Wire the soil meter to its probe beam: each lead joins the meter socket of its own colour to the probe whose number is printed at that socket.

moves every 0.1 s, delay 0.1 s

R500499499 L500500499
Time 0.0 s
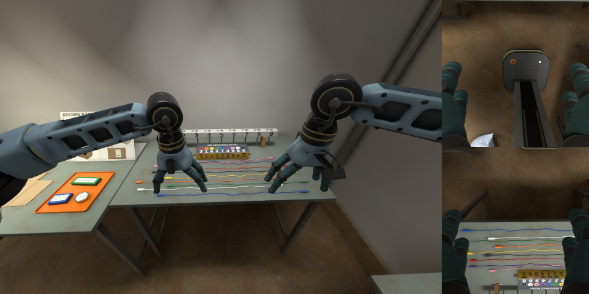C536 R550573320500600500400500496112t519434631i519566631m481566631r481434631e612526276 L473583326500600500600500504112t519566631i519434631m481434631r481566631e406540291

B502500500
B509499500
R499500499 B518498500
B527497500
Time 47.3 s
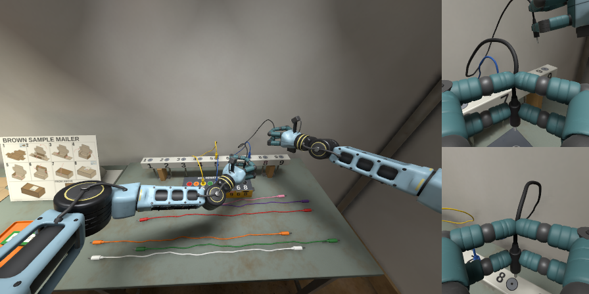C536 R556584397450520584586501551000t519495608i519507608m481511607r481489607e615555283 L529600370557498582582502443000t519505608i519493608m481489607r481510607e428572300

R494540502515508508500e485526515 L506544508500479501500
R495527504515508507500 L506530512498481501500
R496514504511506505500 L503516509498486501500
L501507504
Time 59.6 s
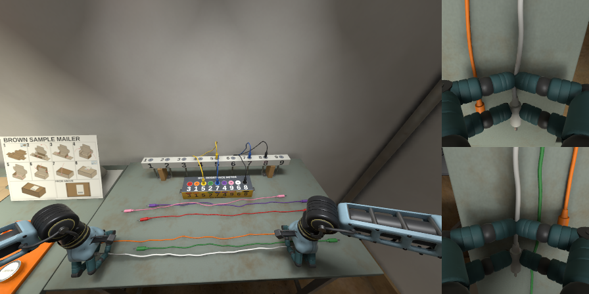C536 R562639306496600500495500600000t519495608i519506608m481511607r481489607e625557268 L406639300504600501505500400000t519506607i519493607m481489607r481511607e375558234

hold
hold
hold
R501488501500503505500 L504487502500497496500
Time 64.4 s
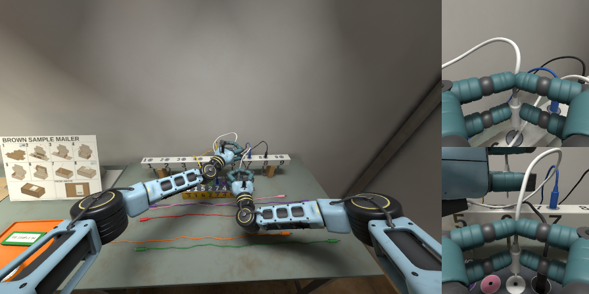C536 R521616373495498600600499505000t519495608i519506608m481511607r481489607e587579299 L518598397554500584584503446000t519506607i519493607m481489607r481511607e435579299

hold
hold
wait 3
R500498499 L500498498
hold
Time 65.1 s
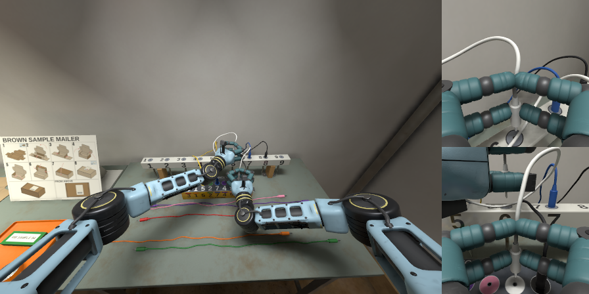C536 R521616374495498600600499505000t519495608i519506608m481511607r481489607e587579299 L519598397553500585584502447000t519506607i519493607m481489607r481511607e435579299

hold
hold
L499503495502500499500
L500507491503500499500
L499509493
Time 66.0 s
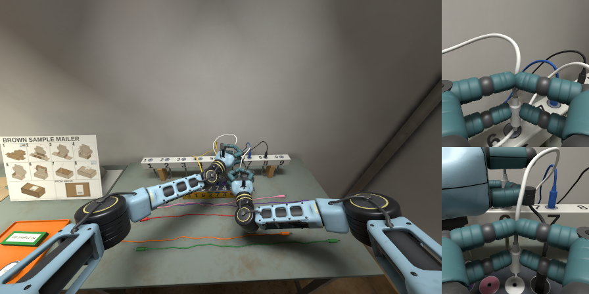C536 R521616374495498600600499505000t519495608i519506608m481511607r481489607e587579299 L518601396554497584584504447000t519506607i519493607m481489607r481511607e436582298

L496499510
R499499499
L499498500
L501498493
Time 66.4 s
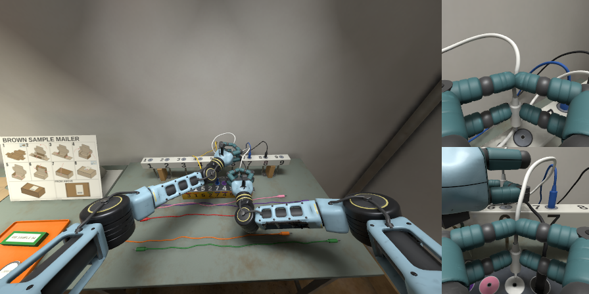C536 R521616374495498600600499505000t519495608i519506608m481511607r481489607e587579299 L517601400554497584584504447000t519506607i519493607m481489607r481511607e438582298

L502497489
L502498489
hold
hold
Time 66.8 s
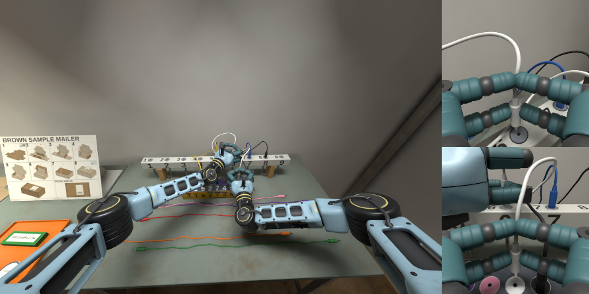C536 R521616374495498600600499505000t519495608i519506608m481511607r481489607e587579299 L518601397553497585585504447000t519506607i519493607m481489607r481511607e436582298

hold
hold
R500503499
R499507499501500500500 L499499499
R499510499 L499501499499500500500
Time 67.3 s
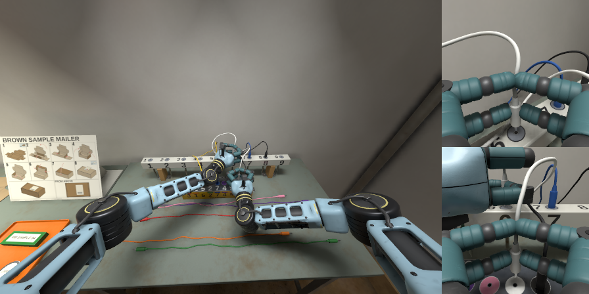C536 R521616374495498600600499505000t519495608i519506608m481511607r481489607e587580299 L518601397553497584584504447000t519506607i519493607m481489607r481511607e436582298

R500511499 L499503499
R500510499 L500505499
R500508499 L500505499
R499505499 L500504498
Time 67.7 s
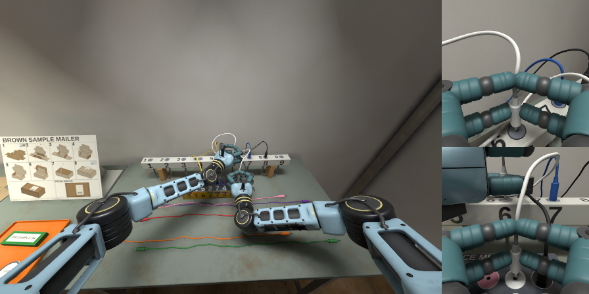C536 R521620374495497600600499505000t519495608i519506608m481511607r481489607e586582299 L518602397553498584584503447000t519506607i519493607m481489607r481511607e437583297

hold
hold
hold
R501505500t500509493i500485488m500486490r500514490 L500504500t500491493i500514489m500512491r500487491
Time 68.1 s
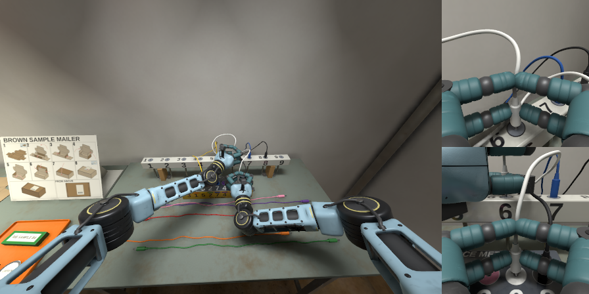C536 R521621374496497600600499504000t519495608i519506608m481511607r481489607e585582299 L518603397553498584584503447000t519506607i519493607m481489607r481511607e437583298

R501508500t500510491i500484485m500485487r500515487 L500508500t500490492i500515487m500514489r500486489
R501511501t500511491i500483485m500484487r500516487 L500511500i500516486m500515488r500485488
R500513501 L499513500
R500514502 L499513501
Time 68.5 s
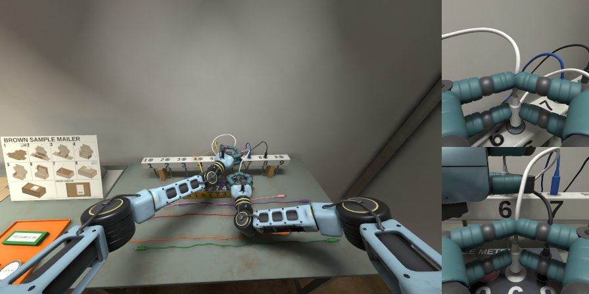C536 R521622375496497600600499504000t519495608i519506608m481510607r481490607e584583300 L518605398553498584584503447000t519505607i519494607m481490606r481511607e439584298

R500515502 L500515501
R500515502 L500514502
L500511502t500489492
hold
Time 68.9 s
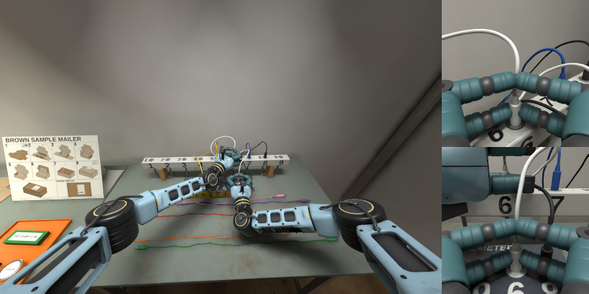C536 R521624376496497600600499504000t519495608i519506608m481511607r481490607e583584301 L518606399553498584584503447000t519505607i519494607m481490607r481510607e440585299

hold
hold
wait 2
R500505501500500500500t500509492i500485487m500486489r500514489 L499505500t500491492i500514487m500514489r500487489
R500500499t500501497i500494494m500493495r500507495 L499500499t500499496i500506494m500507495r500494495
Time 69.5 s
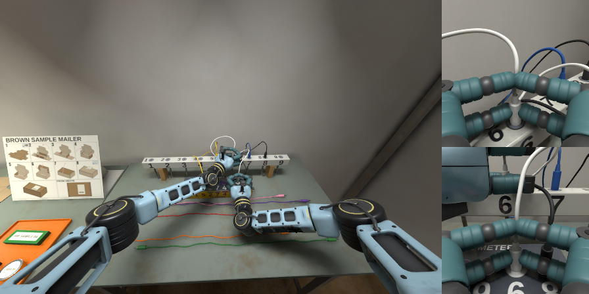C536 R521624376496497600600499504000t519495608i519506608m481511607r481490607e584584301 L518606399553498584584503447000t519505608i519493608m481490607r481510607e440585299

R500499499t500492500i500506499m500502500r500498500 L499499498t500508501i500495500m500498501r500502501
R500499498t500489501i500510501m500505502r500494501 L499499497t500511501i500490501m500494502r500505502
R500499495t500489502i500511502m500505502r500494502 L498498495t500511502i500489502m500494502r500505502
R500498491501499500500t500494501i500509501m500505502r500494501 L496495493501501500500t500506501i500492502m500494502r500505502
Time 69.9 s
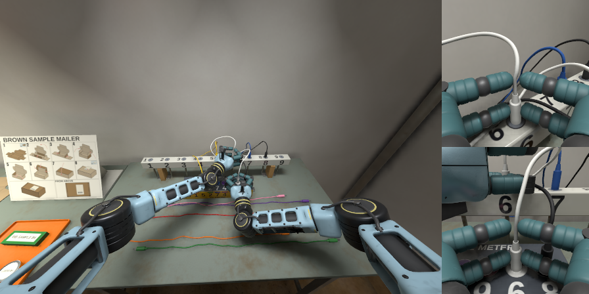C536 R521623374496498600600499504009t519487608i519512608m481513608r481487608e584583299 L518606397554499584584503447009t519513608i519488608m481487608r481514608e438584297

R500497483500492500500t500499501i500503501r500498501 L496486492499506501500t500501501i500497501r500503501
R500494475498485499500t500501500m500501500 L496476492497511502500r500501500
R499484471496479499500i500499500r500501500 L492467488494514504500t500499500i500501500m500497501r500499500
R498471470495477499500m500499500e542465489 L489463481493516506500m500498501
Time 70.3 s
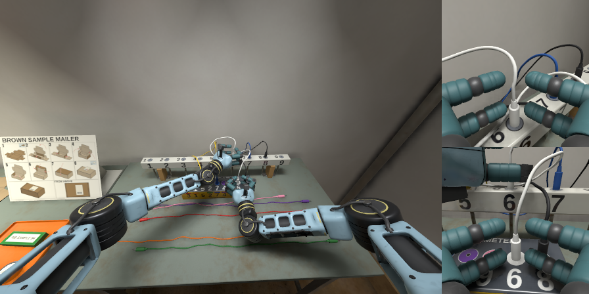C536 R520622368485499599599499515017t519484609i519517609m481517609r481483609e589582297 L517602395560501580580503440017t519516609i519483609m481483609r481517609e433582297

R498457476495477499500 L486465474493516507500m500501500
R499449482494477498500 L482470470492516507500
R502447488494477497500 L474477467492516508500m500502499
R506451493493477497500 L466483466492515509500
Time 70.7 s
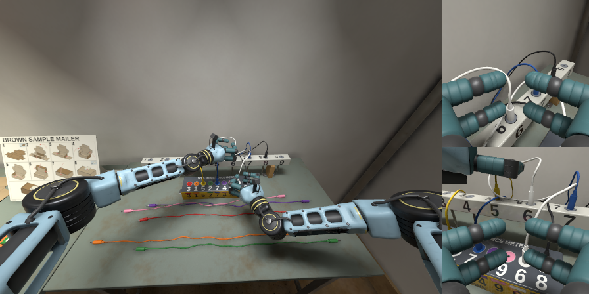C536 R520609360460506592592499540016t519484609i519516609m481516609r481484609e604569293 L512591387572513568568503427016t519516609i519484609m481483610r481516609e420568298

R510462496493477496500 L458491468492515510500
R514473499492477495500 L453496470492514511500
R517483501491478494500 L449501473492513512500
R519490502491479492500 L448504475492513512500
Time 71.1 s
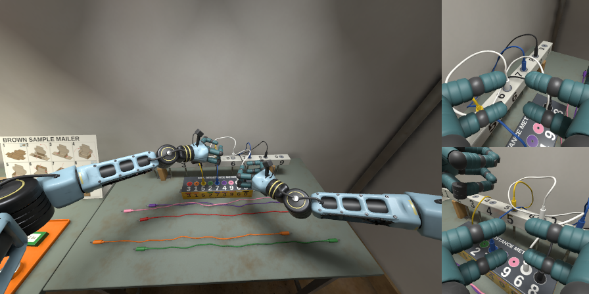C536 R523597359438516577578499562016t519484609i519516609m481516609r481484609e616557282 L499588376580527554555502417016t519516609i519484609m481484609r481516609e405561292

R521495503490480490500 L447508477492512513500e473493477
R521499503490481489500 L447509478492511514500
R522502504490482488500 L446510479492510515500
R522504503490483486500 L446511480492510515500
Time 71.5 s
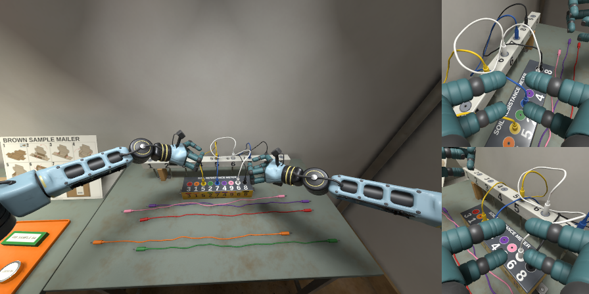C536 R530596360424534556559499580016t519484609i519516609m481516609r481484609e621557274 L479592367580546539542502409016t519516609i519484609m481484609r481516609e393558282

R522506503490484485500 L445512481493509516500
R521507504490486484500 L445512481493508516500
R521509504490486483500 L445513481493507517500
R522509504491487482500 L445514481494507517500
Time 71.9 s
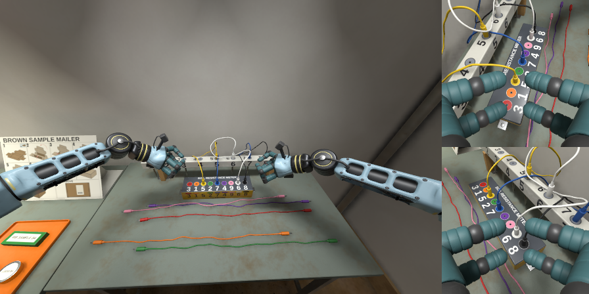C536 R537599361423550540546499589016t519484609i519516609m481516609r481484609e620556276 L463596361575560528534502406016t519516609i519484609m481484609r481516609e389556277

R522511503492487481500e491494513 L445516481494506517500e492491489
R523513503493488481500e486491518 L445517481494506518500
R523515503493488480500e484491521 L446519481494505518500
R523517503494488480500 L446520481494505518500
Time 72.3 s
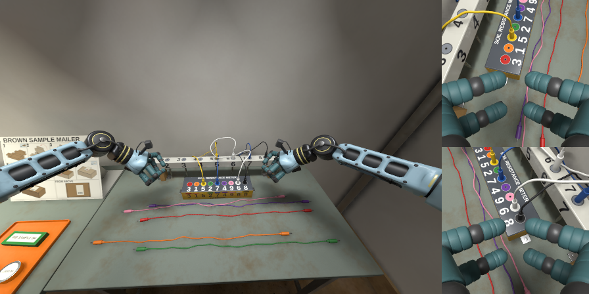C536 R546604363433571521530500595016t519484609i519516609m481516609r481484609e616552283 L442602354561577518527501404016t519516609i519484609m481484609r481516609e385553271

R523518502494489479500 L447523482495504518500
R523522501495489479500 L447525483495504519500
R523527500496489479500 L450530483495504519500
R523533499497488479500 L453535484496504519500
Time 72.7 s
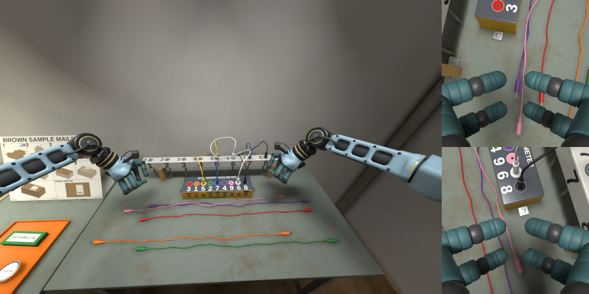C536 R553610363448585510518500598016t519484609i519516609m481516609r481484609e612550287 L426610349547587512523501403016t519516609i519484609m481484609r481516609e383553268

R521542498497488479500 L462543486496503519500e501503501
R519548496498488479500 L470549488496503519500e504503507
R516550494499488479500 L479550491496503519500
R514547494500488479500 L485547493497504519500
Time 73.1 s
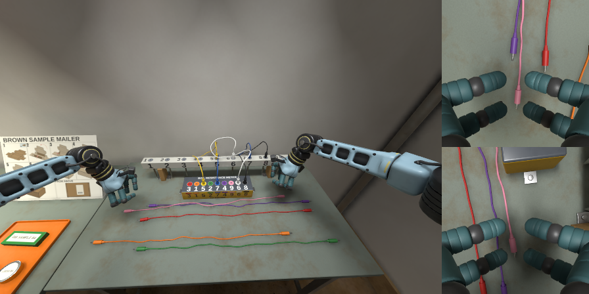C536 R561625363469595501504500600016t519484609i519516609m481516609r481484609e606552293 L413625344528596505519500402016t519516609i519484609m481484609r481516609e383554267

R511539494501488480500 L490539494498505518500
R508530495501489481500 L493530495498505517500
R505517496501492486500 L496517496499504512500
hold
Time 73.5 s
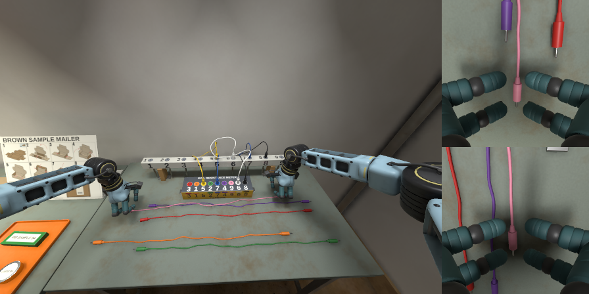C536 R565639361491600499490500600016t519484609i519516609m481516609r481484609e601554297 L409638342508600501513500401016t519516609i519484609m481484609r481516609e385556271

hold
L500500499
R500500499
R500500499
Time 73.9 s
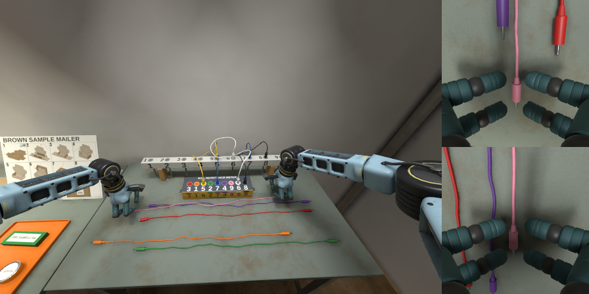C536 R566640361496600499488500599016t519484609i519516609m481516609r481484609e599554298 L409640342505600501512500401016t519516609i519484609m481484609r481516609e386556273

hold
hold
R501500498 L501500499
hold
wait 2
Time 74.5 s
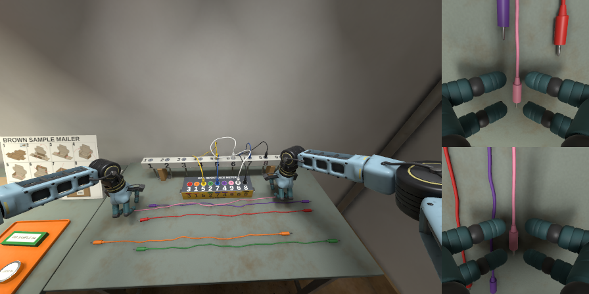C536 R566640361496600499488500599016t519484609i519516609m481516609r481484609e599554298 L409640342505600501512500401016t519516609i519484609m481484609r481516609e386556273

R499508498501501500500 L502507498
R499515497 L503515497
R499521497e493507505 L503520497499500501500
R500521498e492507505 L502521498
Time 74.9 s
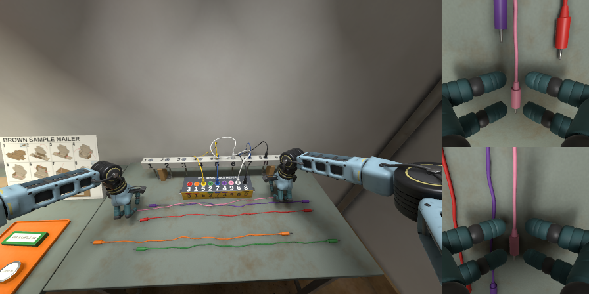C536 R565644360496600500489500599016t519484609i519516609m481516609r481484609e599556298 L409644342504600500512500401016t519516609i519484609m481484609r481516609e387558274

R500519499e493509504 L500519498
R500515499 L500515499
R500510498 L500509499
hold
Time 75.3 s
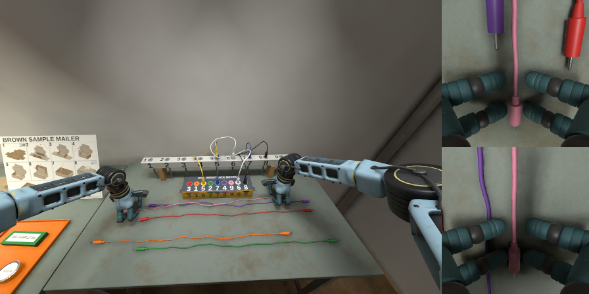C536 R565648361496600500489499599016t519484609i519516609m481516608r481484608e597557299 L409648342504600500512500401016t519516609i519484609m481484608r481515608e388559275

Rt500505500i500495500m500496501r500504501 L500505499t500495500i500505500m500504501r500496501
hold
Rt500505500i500495500
Rt500505500i500495500m500502501r500498501 Lt500496501i500504501m500498502r500502502
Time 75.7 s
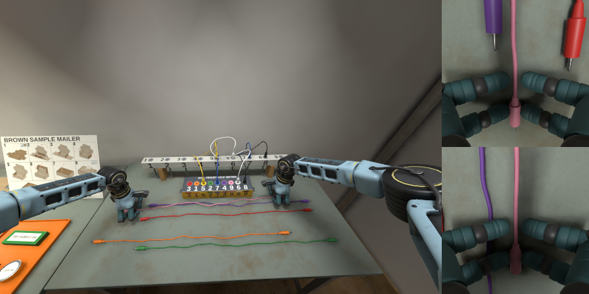C536 R565649361496600501489499599008t519488609i519513609m481513608r481488607e597558300 L409649342503600500512500401007t519512609i519488608m481487607r481512607e388560277

Rt500505500i500495500 L500505500500500499500t500496501i500504501
Rt500505501m500502502r500498502 Lt500495501i500504501
Rt500504501i500496501 Lt500495501i500504501
Rt500504500i500496500 L500505499t500495500i500505500
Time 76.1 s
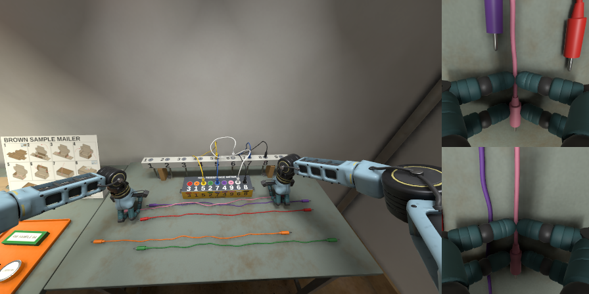C536 R565649361496600501489499599000t519494609i519509609m481513607r481487607e597558301 L409648343504600501512500401000t519507609i519492609m481487607r481513607e388560277

Rt500501500i500499500 Lt500500499i500501500m500499502r500501502
Rt500504497i500494496m500495498r500505498 Lt500497497i500506496m500505498r500495498
Rt500507494i500489491m500490494r500510494 Lt500493494i500511491m500510494r500490494
Rt500509493i500486489m500487492r500513492 Lt500491493i500514489m500513492r500487492
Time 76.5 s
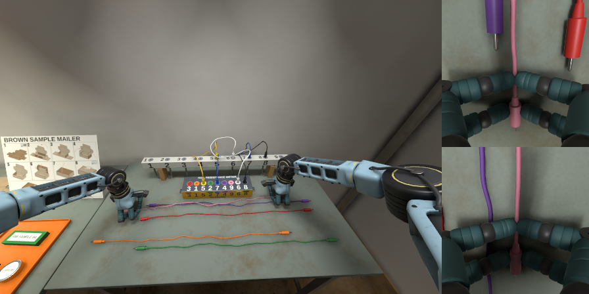C536 R565649361496600500489499599000t519495609i519508609m481512607r481488607e597558300 L409649343504600501512500401000t519506609i519492608m481488607r481512607e388560276

R500503499 L500503499
R501497499r500511493 L500497499
R500489499 L500490499
R500480499 L500480499
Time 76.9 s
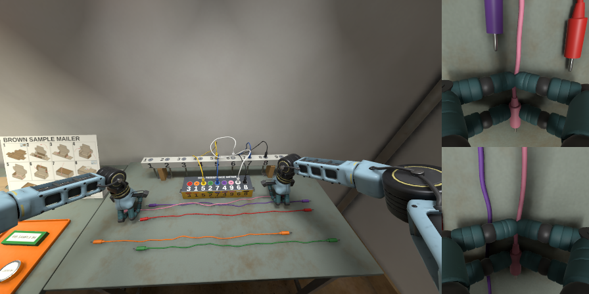C536 R565648360496600500489500599000t519495608i519508608m481511607r481489607e597557299 L410648342504600500512500401000t519506608i519493608m481489607r481511607e388559275

R499473498 L501473498e496487496
R499472498 L503471498
R498475498 L503474498
R499483499 L502483499
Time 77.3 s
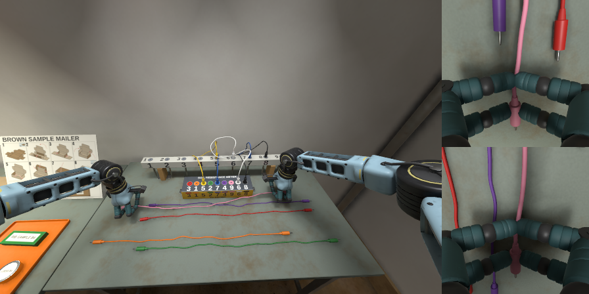C536 R565640360496600500489499599000t519495608i519507608m481511607r481489607e599554298 L410640341504600501512500401000t519506608i519493608m481489607r481511607e387556273

hold
R500497499
hold
hold
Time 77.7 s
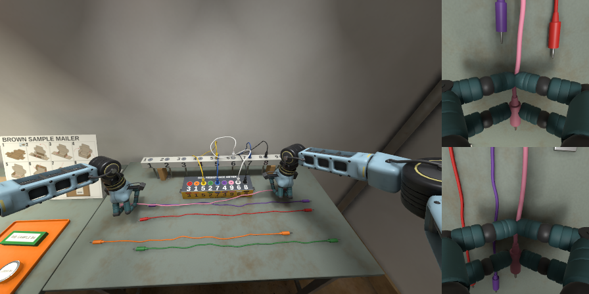C536 R565637360496600500489500599000t519495608i519507608m481511607r481489607e600552297 L410637341504600500512500401000t519506608i519493608m481489607r481511607e386555273

R502486501499506506500 L505486501501497493500
R504471503499511512500 L510472503502494486500
R507453506500516515500e516487487 L516455505503492480500
R509442507501517516500 L520445505504492478500
R510434508501518515500 L522438506505493477500
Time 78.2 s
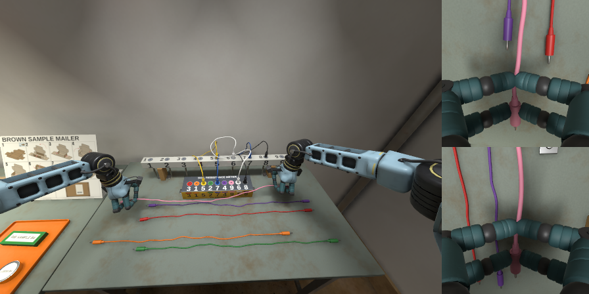C536 R566627362483599501502500600000t519495608i519507608m481511607r481489607e605548293 L414627343520598503518500402000t519506608i519493608m481489607r481511607e384553268

R511432510501519514500 L524436508505493477500
R512432515502520512500 L527438512506493476500
R514435521503520511500 L531441517506493476500
R516440530503521511500 L535447525507493477500
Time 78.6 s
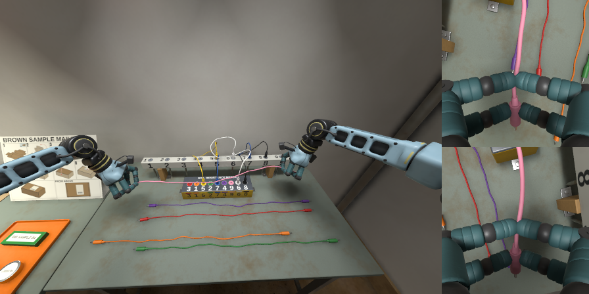C536 R568607366470595507521500598000t519495608i519507608m481511607r481489607e609545289 L422609346541590511526500403000t519506608i519493608m481489607r481511607e382552265

R518447538504521510500 L539454533507493477500
R520456546504521509500 L541466540508493478500e514499525
R520465551505521508500 L543475545508492478500e517502528
R519472551506522508500 L546484544509491478500
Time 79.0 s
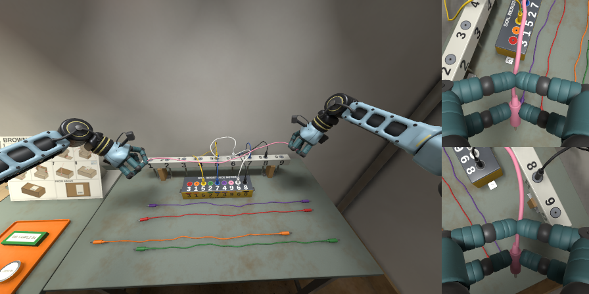C536 R574588378462591519545500590000t519495608i519507608m481511607r481489607e606542292 L434592357562575522533500406000t519506608i519493608m481489607r481511607e384551269

R517477549507522507500 L550489541509490478500
R513481541507522507500 L555491533510489479500
R510483533508521507500 L559493525511488480500
R506485524509521507500 L562494515512487481500
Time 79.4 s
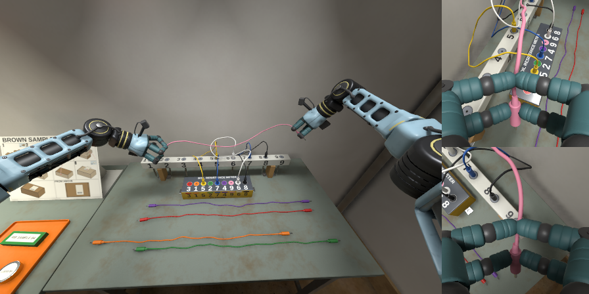C536 R580579395460585534565501576000t519495608i519507608m481511607r481489607e592542300 L451587371575555536543500410000t519506608i519494608m481489607r481511607e389554277

R504486516511521507500 L564495507512487482500e508516508
R501488508513520508500 L566496499512486483500e509513509
R498490501514518508500e544493469 L566497493512485484500e511508513
R495492496516516509500 L567499489512483485500e517500517
